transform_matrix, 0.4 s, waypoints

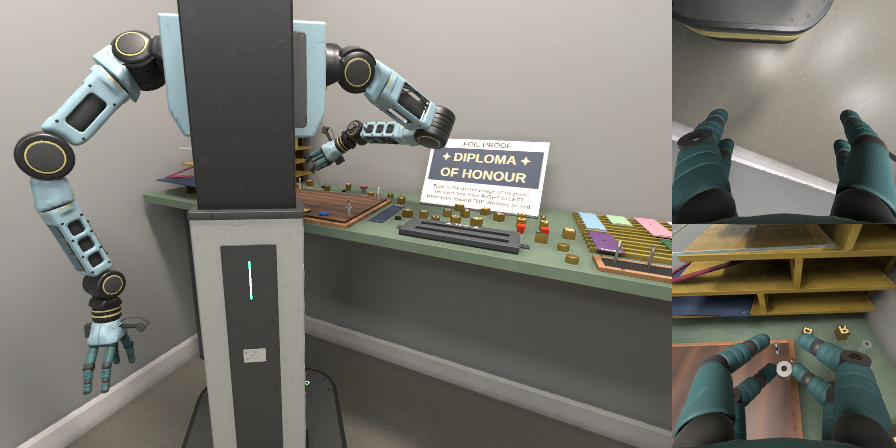R 500 -167 912, 50 67 -55, 80 -60 -1, 28, tips 18 -22 131, 19 22 131, -19 15 130, -19 -15 130. L -41 357 480, -19 0 -98, -98 0 19, 112, tips 19 66 131, 19 -66 131, -19 -66 131, -19 66 131. Base. Camera -803 -84 1074, 95 -13 -29, -13 -99 2
right matrix: 0.331 0.800 0.501 0.500 0.434 -0.600 0.672 -0.167 0.838 -0.005 -0.545 0.912; gripper: 0.028; thumb: 0.018 -0.022 0.131; index: 0.019 0.022 0.131; middle: -0.019 0.015 0.130; ring: -0.019 -0.015 0.130
left matrix: 0.002 -0.982 -0.187 -0.041 -1.000 -0.002 0.001 0.357 -0.002 0.187 -0.982 0.480; gripper: 0.112; thumb: 0.019 0.066 0.131; index: 0.019 -0.066 0.131; middle: -0.019 -0.066 0.131; ring: -0.019 0.066 0.131
base: 0.000 0.000 0.000

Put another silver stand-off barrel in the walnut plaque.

right matrix: 0.318 0.817 0.481 0.531 0.442 -0.577 0.687 -0.099 0.839 -0.006 -0.545 0.903; thumb: 0.019 -0.022 0.131; middle: -0.019 0.009 0.129; ring: -0.019 -0.010 0.128
left matrix: 0.002 -0.982 -0.186 -0.041 -1.000 -0.002 0.001 0.358 -0.001 0.186 -0.982 0.480
